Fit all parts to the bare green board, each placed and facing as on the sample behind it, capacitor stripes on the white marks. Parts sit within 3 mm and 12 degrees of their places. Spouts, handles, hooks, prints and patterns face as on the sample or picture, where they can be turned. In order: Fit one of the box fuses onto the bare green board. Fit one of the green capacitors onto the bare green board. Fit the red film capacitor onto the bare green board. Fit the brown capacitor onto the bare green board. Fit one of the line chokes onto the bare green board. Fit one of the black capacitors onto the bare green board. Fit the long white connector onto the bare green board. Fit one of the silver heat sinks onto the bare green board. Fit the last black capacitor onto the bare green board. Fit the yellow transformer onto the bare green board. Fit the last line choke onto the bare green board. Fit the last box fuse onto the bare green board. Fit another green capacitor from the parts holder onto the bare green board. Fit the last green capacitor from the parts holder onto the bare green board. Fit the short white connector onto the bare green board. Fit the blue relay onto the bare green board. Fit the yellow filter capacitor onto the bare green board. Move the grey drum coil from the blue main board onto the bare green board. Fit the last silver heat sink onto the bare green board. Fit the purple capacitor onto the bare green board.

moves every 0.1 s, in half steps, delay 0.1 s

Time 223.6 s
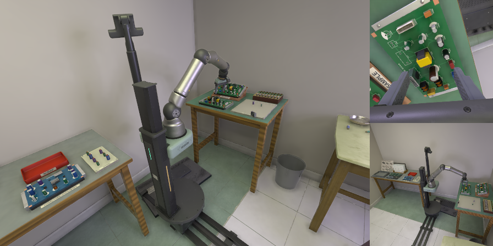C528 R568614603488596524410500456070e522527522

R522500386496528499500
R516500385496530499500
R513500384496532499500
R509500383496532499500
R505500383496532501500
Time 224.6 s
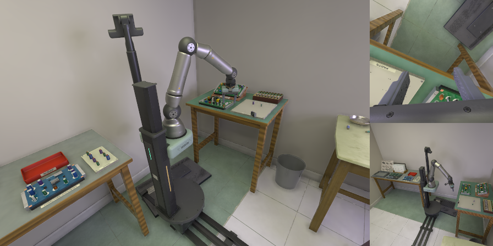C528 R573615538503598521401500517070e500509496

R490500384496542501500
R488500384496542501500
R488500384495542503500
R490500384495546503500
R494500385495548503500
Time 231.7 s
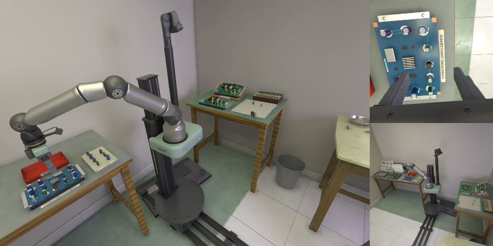C528 R339615388500600499575499434070e422538422

hold
hold
hold
hold
hold
R496506497495504505500
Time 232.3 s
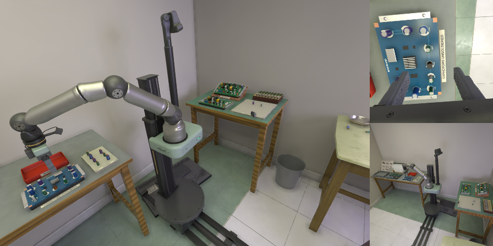C528 R339615388500600500575500434070e421538422

R491516494487510514500
R482536486472520527500
R474554479462528539500
R473564480463528544500
R479566484470524539460
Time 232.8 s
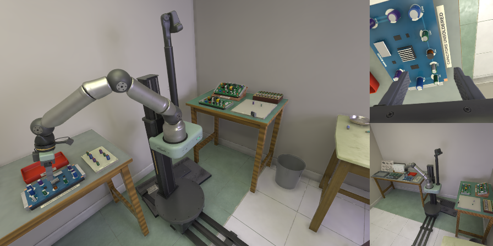C528 R335624385475595479563500422070e426532424

R487554493483516525460
R494538499494508509463
R500520498
R500506498
hold
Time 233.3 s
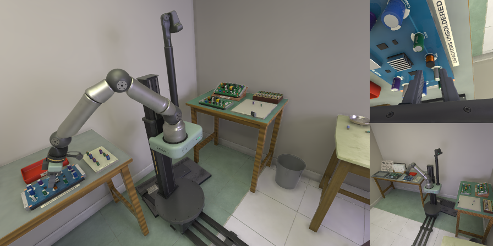C528 R332635383459587473555500416025e426532425

hold
hold
hold
R500518500500500502500
R500532500
R500530500
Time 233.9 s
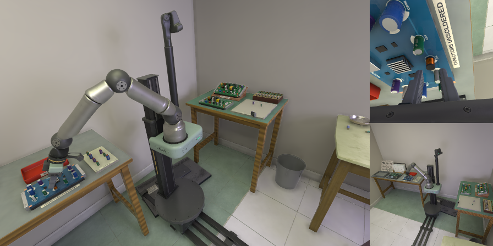C528 R332638383458587473555500416025e425533425

R500520500
R500510500
hold
hold
R500500500500500500475
hold
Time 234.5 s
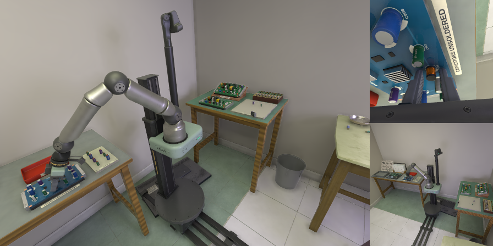C528 R332641383458587473555500416025e423535425

hold
hold
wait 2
R500496500
R500494500
R500490500
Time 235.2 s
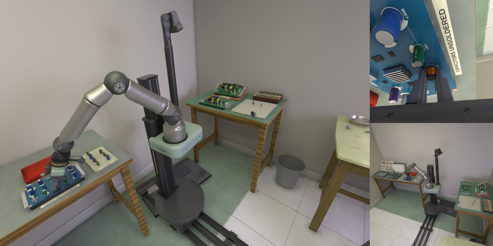C528 R332641383458587473555500416013e423534425

R500488500
R500486500
R500484500
R500482500
hold
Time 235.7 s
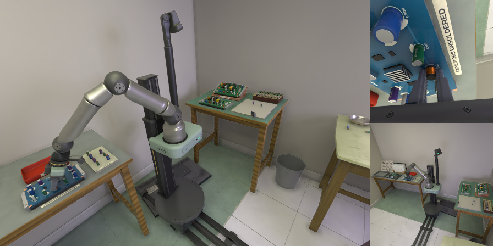C528 R332641383459587473555501416013e423535425

hold
hold
hold
R502486498503500505500
R503488496509500508500
R505488495512500511500
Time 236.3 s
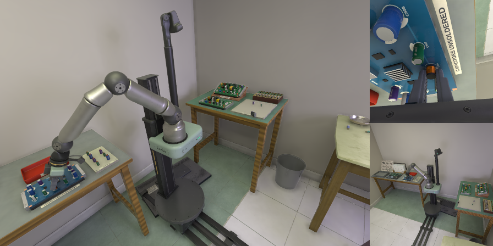C528 R332641383458587475555502416013e424535423

R505488495514500513500
R505490493514500513500
R508490491512498511500
R508490491509498508500
hold
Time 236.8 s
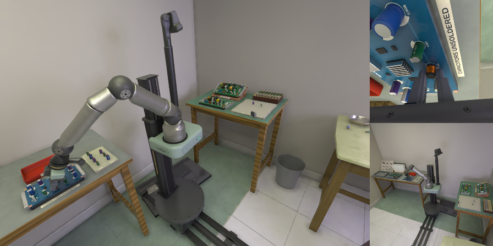C528 R332640383451586485554516417014e431538414

R508492491504500503500
hold
hold
R508494491500498502500
hold
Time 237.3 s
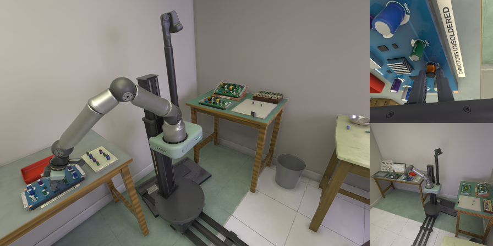C528 R332640383449585487553519418014e433539412

hold
R505500497482500488500
R502502502467500479510
R501502504476498485507
hold
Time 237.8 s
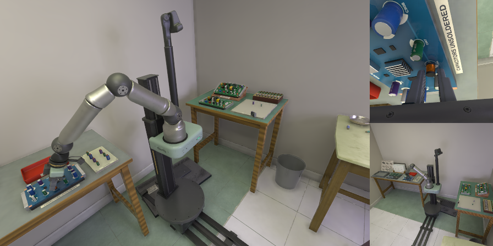C528 R332640383456586476555504416024e425535422

R504510501
R502512502
hold
R502502502500500500479
hold
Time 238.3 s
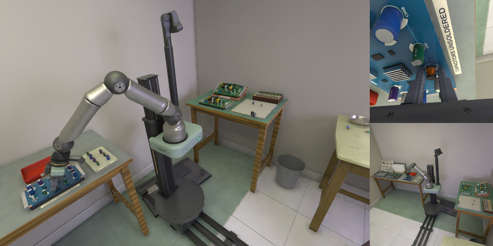C528 R332641383458587473555501417021e423534425

hold
hold
hold
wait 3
R502500500506502501500
R502500498511502504500
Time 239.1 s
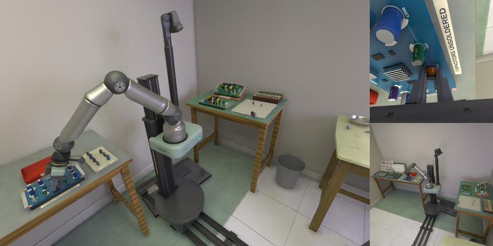C528 R332641383457586473555502417013e423534426

R503498496513502507500
R505496495513500509500
R505494493514500511500
R506492491515500509500
R506492491511498506500
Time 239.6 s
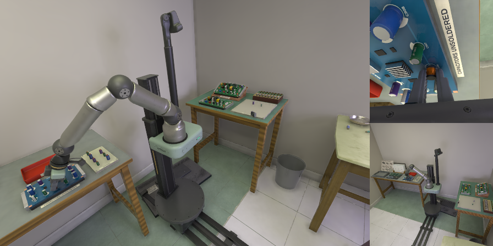C528 R332641383451586484554515417014e430537416

R506492491505498505500
R506492491503498505500
hold
hold
R508490489
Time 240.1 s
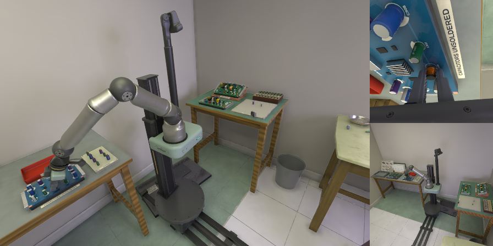C528 R332641383449585487553519418014e433539412

hold
hold
hold
R508488489
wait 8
R508488489
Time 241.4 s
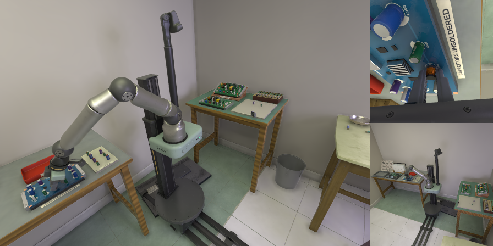C528 R332641383449585487553520418014e433539412

hold
R508486489
hold
hold
hold
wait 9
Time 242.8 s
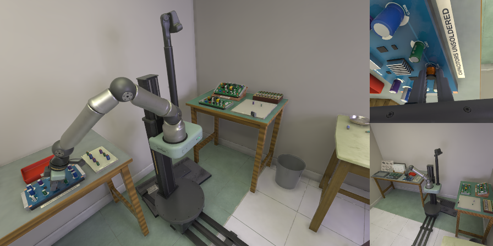C528 R332640383449585487553520418014e433539412

hold
hold
hold
R506486491
hold
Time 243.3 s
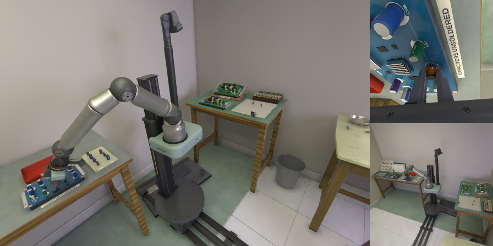C528 R332640383449585487554520418014e433539412

hold
hold
hold
hold
hold
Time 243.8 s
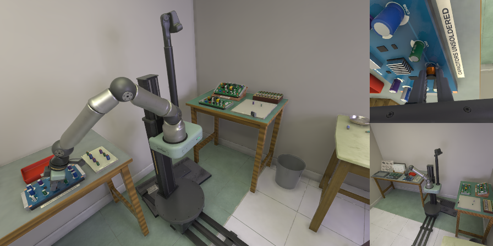C528 R332640383449585487554520418013e433539412

hold
hold
hold
hold
hold
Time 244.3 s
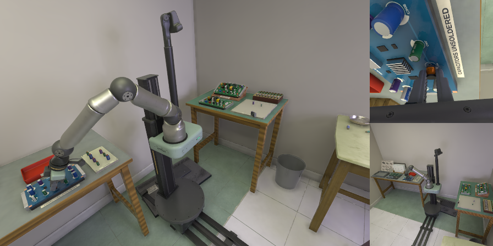C528 R332640382449585487554520418013e433539412

hold
hold
hold
R505488493
R505486493
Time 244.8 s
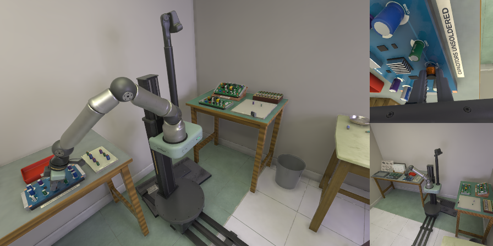C528 R332640382449585487554520418013e434539412

hold
hold
R505486493
hold
hold
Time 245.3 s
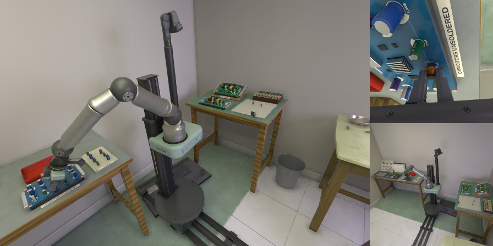C528 R332640382449585488554521418013e434539412

hold
hold
R505488493
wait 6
R505488493
hold
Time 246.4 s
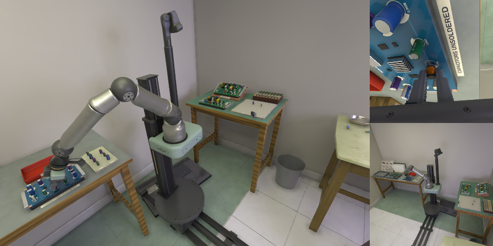C528 R333639382449585488554521418013e434538412

R500498500
hold
R500496500
hold
hold
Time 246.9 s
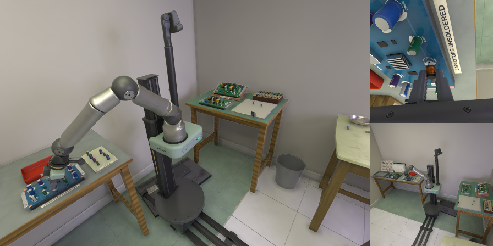C528 R333638381449585487554520418013e435537412

hold
hold
R500482500
R500460500
R502436498
R507420493500498500500
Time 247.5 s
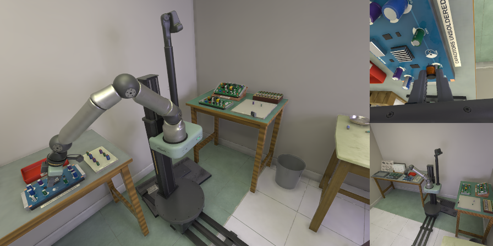C528 R333631382449585487554520418013e437536413

R529414477500492500500
R555422458500486500500
R581444440500480500500
R601466430498476500500
R612484430498472500500
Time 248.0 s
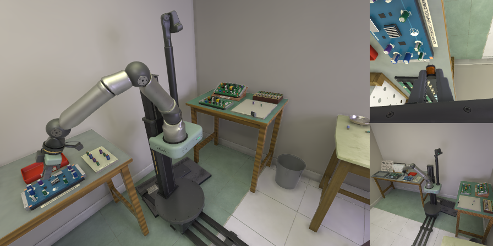C528 R348612371451585480564520426013e449526418

R617494433498472500500
R620500440498472500500
R623502445498470498500
R626500451498470498500
R627500458498470500500e545480529
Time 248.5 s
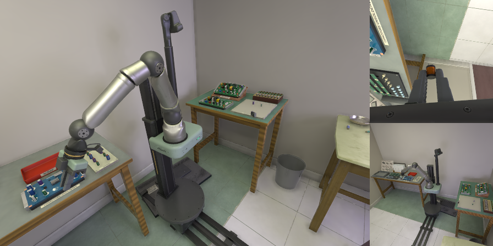C528 R381611353459584466582518446013e464518425

R629500464498470500500
R630500471498470498500
R631500477498470498500
R634500482498468498500
R633500487498468498500
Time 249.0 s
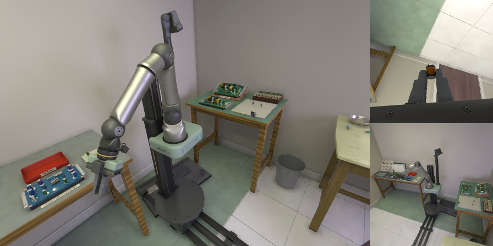C528 R418611345471584454594517472013e474513435

R633500496498468498500
R634500502500468498500
R633500506500466498500
R632500514498466498500
R633500520498466498500
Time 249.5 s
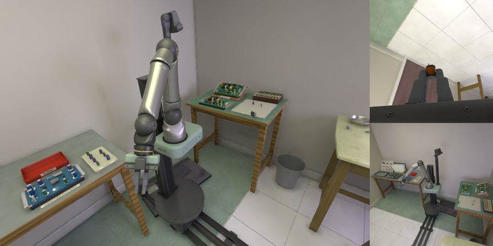C528 R456611345489584447599515503013e479509446

R633500526498466498500
R631500530501466496500
R630500536501464496500
R628500542498464498500
R625498549498464498500
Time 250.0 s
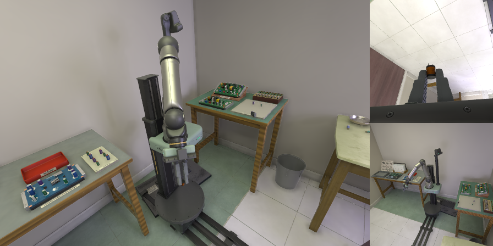C528 R492611353509583445593513535013e480506455

R624500555501464496500
R621500558501462496500
R618498562500462498500
R617498568500462498500
R614500573501462496500
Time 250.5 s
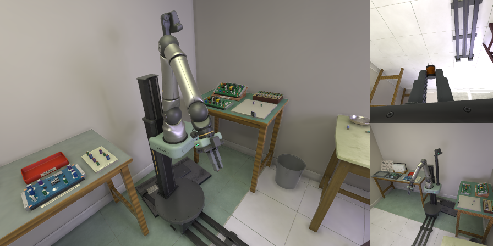C528 R526611369529583452575512565013e480505461

R611500577501462496500
R607498580501462496500
R603498586503462496500
R601498589502462498500
R598500593500462498500
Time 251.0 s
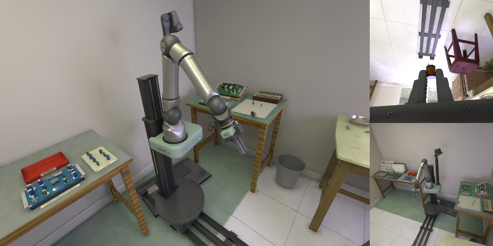C528 R556611391546582467546510588013e482505463

R593500598501462496500
R588498601503462496500
R586498602502464498500
R583498606502464498500
R578500611502464498500
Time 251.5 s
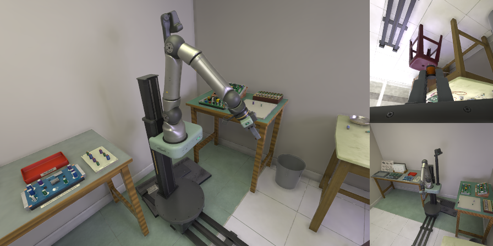C528 R582611419556582486512508599013e487506463

R571500614502464498500
R567498617502464498500
R562498618502464498500
R558500619502464498500
R551500622502466498500
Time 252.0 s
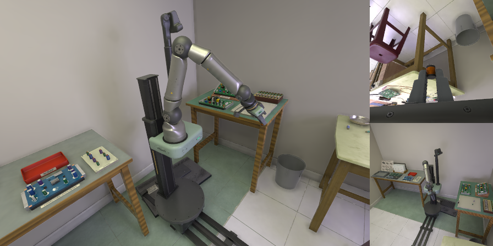C528 R601611452558581508478506597013e495508462

R547500625504468499500e539512510
R542498629504468499500
R538500630502466498500
R529500630502468498500
R525500631502470498500
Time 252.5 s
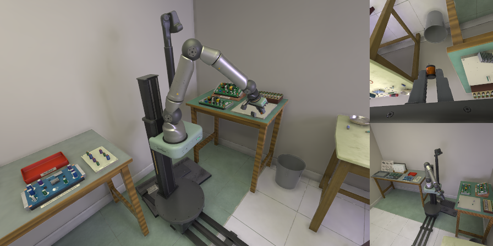C528 R613611487553580528448505585013e507511464

R519498632502468498500
R513500633502468500500
R506502634502470500500
R500506635502470500500
R494514633502472498500
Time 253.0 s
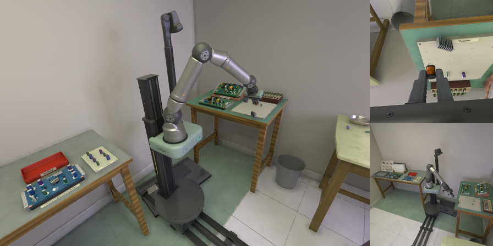C528 R617611525542580544425503566013e519517471

R490522633504472499500
R484528633504472501500e546534546
R478534632502472500500
R470540631502472500500
R465542626502472500500
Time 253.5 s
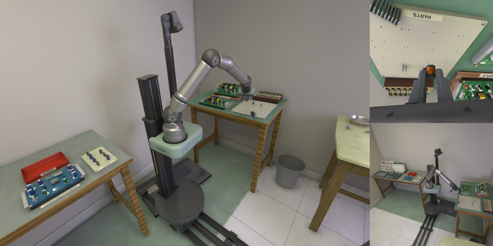C528 R612619562528579555410502543013e532526483

R458542628502472500500
R455542628502474500500
R449542623502474500500
R444538619502474500500
R441532613502476500500
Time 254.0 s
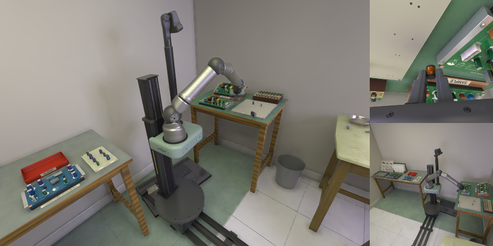C528 R600631598512578561402500518013e541539500

R444528599502478500500
R460520568502486500500
R479512535500492500500e497514528
R491504513e495504513
Re499500504
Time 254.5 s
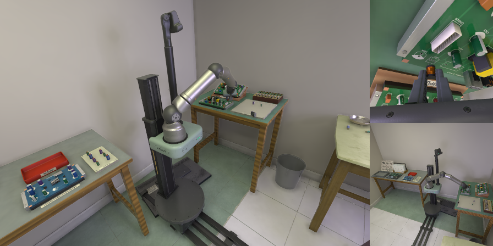C528 R589637617502578563400500503013e543549514

hold
hold
R500508502502500500500
R499512504
R499512504
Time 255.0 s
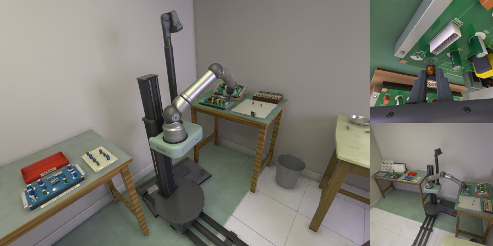C528 R589638618502577564400500503013e543549514

R498508502
hold
hold
hold
R500504500
R500506500
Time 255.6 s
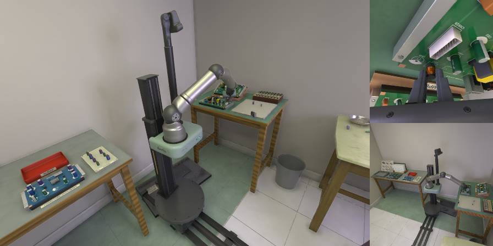C528 R588640618502577564400500503013e544550514

hold
R500502500
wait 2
R500500500500500500510
R500500500500500500508
hold
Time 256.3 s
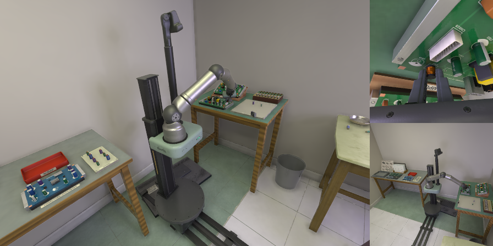C528 R588640618502577564400500503015e544551515

hold
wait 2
R502486500
R502470498
R505458487498506500500
R512454472496512501500
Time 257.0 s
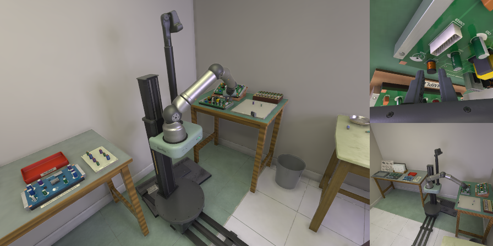C528 R589637618502577564400500503021e543549514

R524466441491526502500
R538486410489538502533
R545496395487544504500
R550504390485548505500
R548506389486550507500
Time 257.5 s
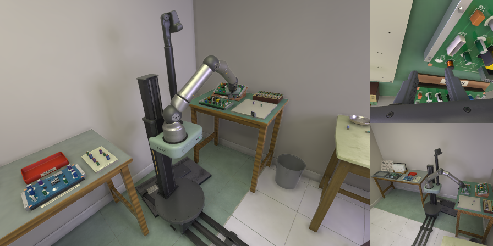C528 R597630599517582555405499531055e534536509

R549508387486548507500
R549510385488548510500
R549510387487550512500e482492511
R549508387489550512500e489500514
R548508391490548510500
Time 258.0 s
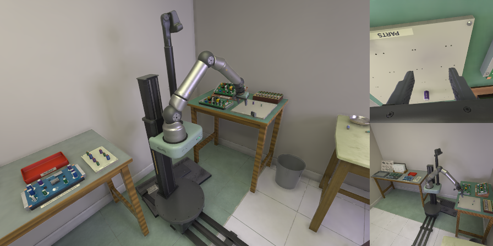C528 R610632567530590532430498571054e528530509

R545508395492544511500
R541506406494540511500
R527506434496528509500
R515504466497516506500
R507502487
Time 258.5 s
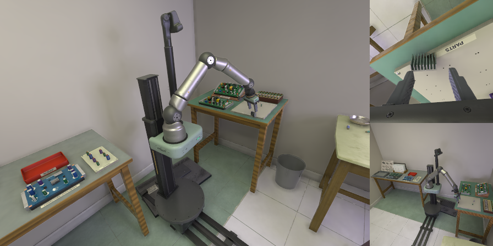C528 R621634541530594515463497593054e530532510

hold
hold
hold
R500512500
R500524500
